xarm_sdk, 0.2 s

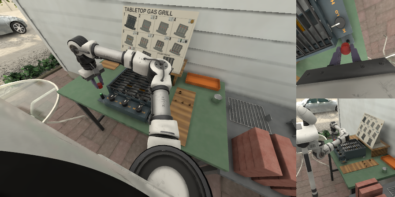R 531 483 1020, 0 0 -100, -98 18 0, 28. Base. Head 24 50. Camera 240 31 1425, 59 26 -77, 41 -91 0
arm.set_servo_cartesian([530.6, 483.4, 1020.2, 179.9, -0.2, -100.1])
arm.set_gripper_position(219)
base.move(0.0, 0.0, 0.0)
head.move(23.9, 50.0)

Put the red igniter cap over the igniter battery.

arm.set_servo_cartesian([527.7, 508.9, 982.3, 180.1, 0.2, -93.4])
arm.set_gripper_position(0)
base.move(0.0, 0.2, 0.0)
